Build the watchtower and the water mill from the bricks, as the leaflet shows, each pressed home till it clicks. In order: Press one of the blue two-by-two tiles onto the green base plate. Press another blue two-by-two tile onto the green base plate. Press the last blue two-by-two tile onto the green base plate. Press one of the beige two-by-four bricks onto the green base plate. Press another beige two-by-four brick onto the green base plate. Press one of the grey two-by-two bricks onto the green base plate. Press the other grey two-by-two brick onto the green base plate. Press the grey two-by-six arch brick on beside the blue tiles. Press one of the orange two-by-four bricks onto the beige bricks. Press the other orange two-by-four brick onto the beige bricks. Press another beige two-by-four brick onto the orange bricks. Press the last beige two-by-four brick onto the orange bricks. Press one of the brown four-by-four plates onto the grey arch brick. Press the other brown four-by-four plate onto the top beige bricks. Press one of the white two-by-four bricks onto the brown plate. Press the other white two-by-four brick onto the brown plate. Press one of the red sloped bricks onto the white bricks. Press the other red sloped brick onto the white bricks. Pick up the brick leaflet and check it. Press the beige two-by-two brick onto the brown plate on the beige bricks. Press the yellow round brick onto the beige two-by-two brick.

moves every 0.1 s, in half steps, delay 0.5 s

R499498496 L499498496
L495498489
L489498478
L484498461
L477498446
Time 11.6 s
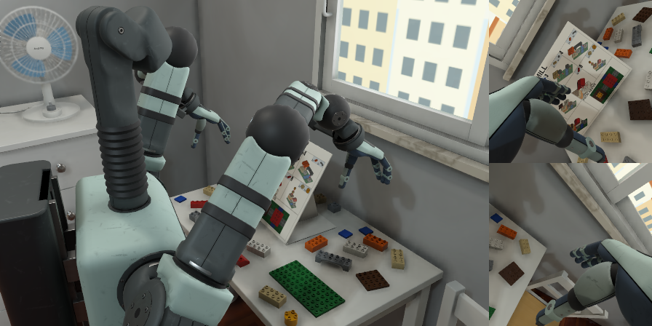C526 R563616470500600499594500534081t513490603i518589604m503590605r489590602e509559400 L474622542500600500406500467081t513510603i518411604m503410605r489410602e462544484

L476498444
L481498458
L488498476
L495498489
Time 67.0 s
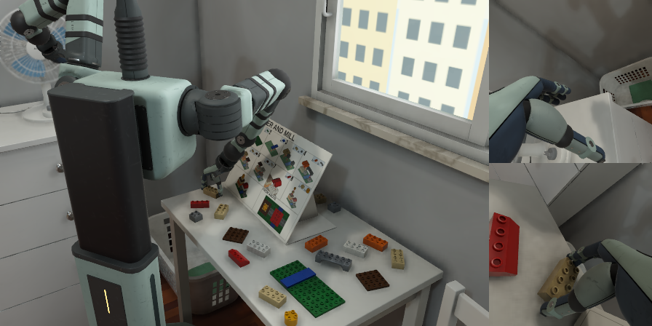C526 R467693598500600500423500564066t513500605i519579607m505578606r492534556e520586561 L359596610500600499458499409081t513510603i518411604m503410605r489410602e394517567

R501494497t500516500i500497501m500493499r500500497
R502476493t501521499i500494501m500490498
R508458485
R524454461500504500500t500518499i500495500m500486498r500500498
R538460434500506500500i500495500m500484498r500500498
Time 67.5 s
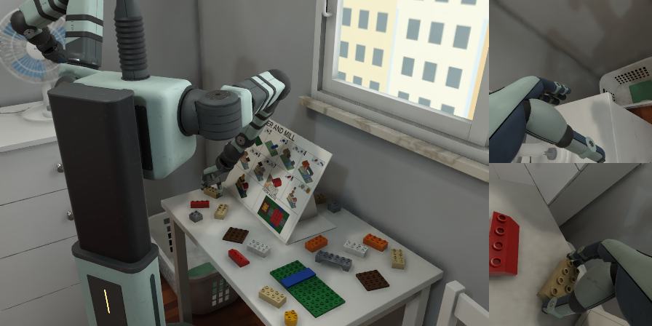C526 R468693598500600500423500564066t513501605i520583606m505575606r492534556e520586561 L359596610500600499458499409081t513510603i518411604m503410605r489410602e394517567

R549476416500508500500t500518498r500500498e559476454
R557492407500510500500r500500498e567492446
R559500406500510500500e567502439
R557502407500510500500r500500498
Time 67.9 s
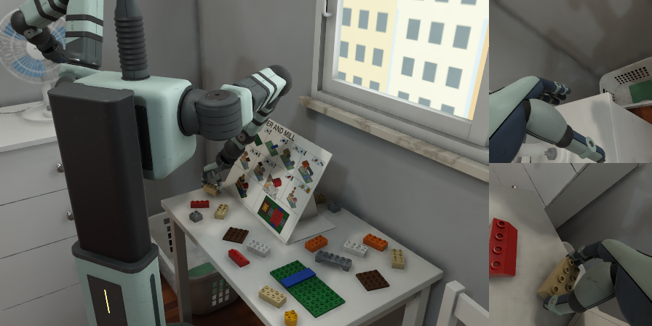C526 R469687596500600500423500564059t513506605i520578607m505576605r492534553e523579558 L359597610500600499458499409081t513510603i518411604m503410605r489410602e394517567

R556502405500510500500
R556502405500512500500
R557504407500512500500t499519499r500501498
R557504409500512500500
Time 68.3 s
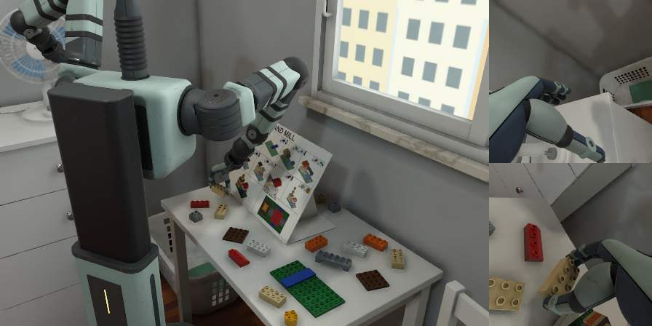C526 R480683578500600500428500569059t513505605i520577607m505576605r492534550e537576547 L359596610500600499458500409081t513510603i518411604m503410605r489410602e394516567

R557502409498510501500
R557502407498510501500
R555502407500510500500r500501500
R554502406500510500500
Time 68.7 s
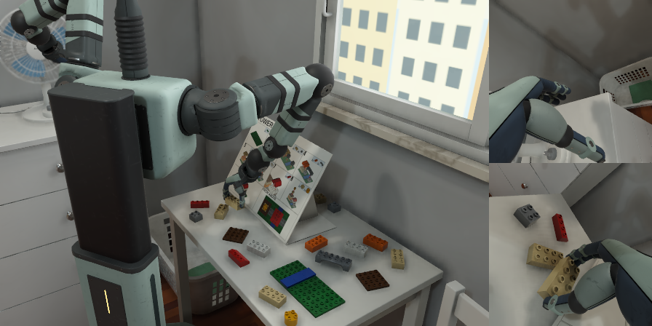C526 R492683558500600500434500575059t513505605i520577607m505576605r492534549e549577529 L359596610500600499458499409081t513510603i518411604m503410605r489410602e394516567

R555504407499508498500
R555504407499506498500
R556504405
R557504407
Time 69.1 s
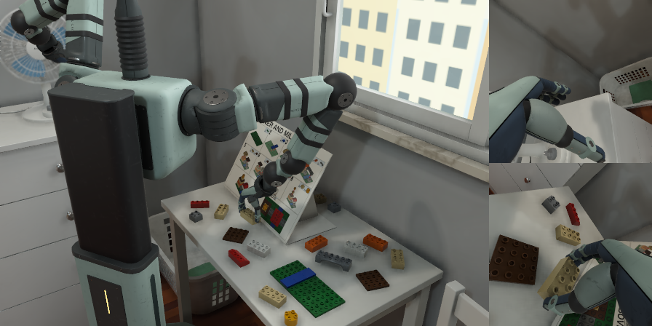C526 R504684538499600499440500580059t513505605i520577607m505576605r492535547e556577505 L359596610500600499458499409081t513510603i518411604m503410605r489410602e394516567

R556504405
R556502405
R554502406
R554504406
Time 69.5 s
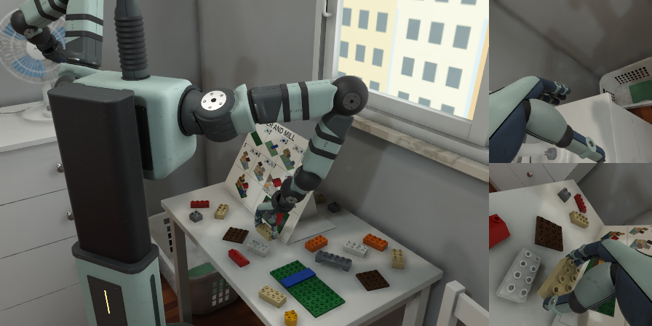C526 R516685518500600500445500583059t513505605i520577607m505576605r492536547e556573494 L359596610500600499459499409081t513510603i518411604m503410605r489410602e394517567

R555504407
R556504405
R554504410
R549504416
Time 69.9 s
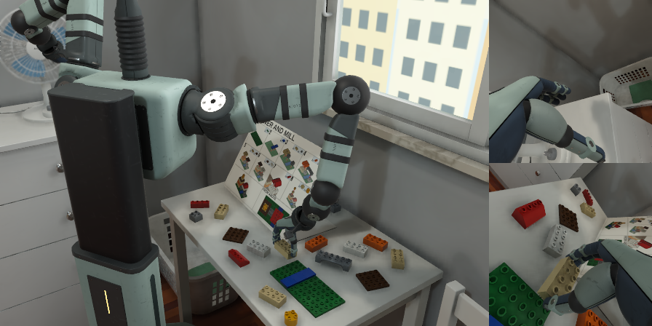C526 R528685497500600499445500583059t513505605i520577607m505576605r492536547e556574489 L359596610500600499458499409081t513510603i518411604m503410605r489410602e394517567

R537508432
R526514450
R515510474
hold
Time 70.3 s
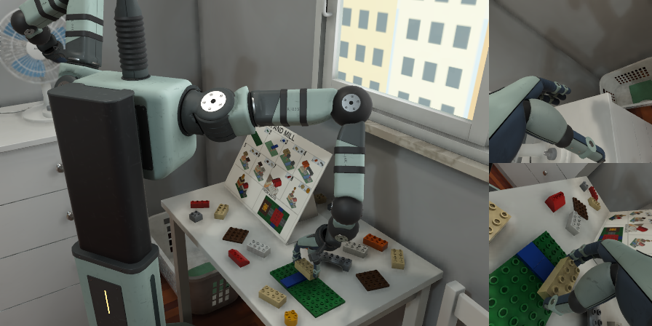C526 R541686477500600499445500583059t513505605i520577607m505576605r492536547e555579479 L359596610500600499458499409081t513510603i518411604m503410605r489410602e394517567

hold
hold
hold
hold
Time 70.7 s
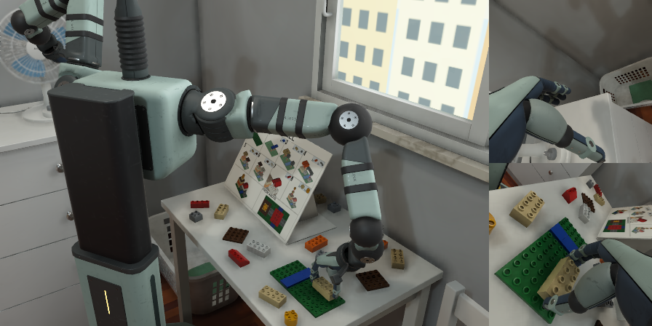C526 R548688464499600499445500583059t513505605i520577607m505576605r492536547e553585471 L359596609500600499458499409081t513510603i518411604m503410605r489410602e394517567

hold
R496498501
hold
hold
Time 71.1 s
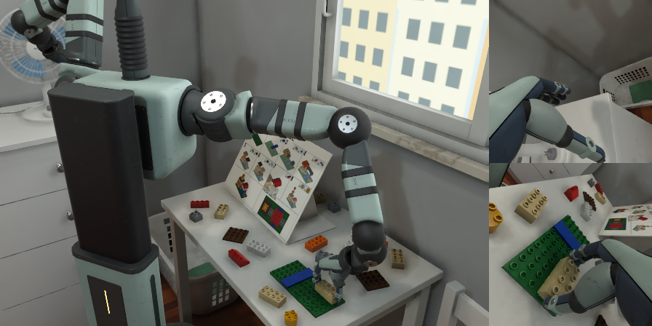C526 R548688464500600499445501583059t513505605i520577607m505576605r492536547e553584471 L359596610500600499458499409081t513510603i518411604m503410605r489410602e394517567

hold
R497500497501500496500
R497502497502500493500
R495504497504500492500
R495504497504500492500
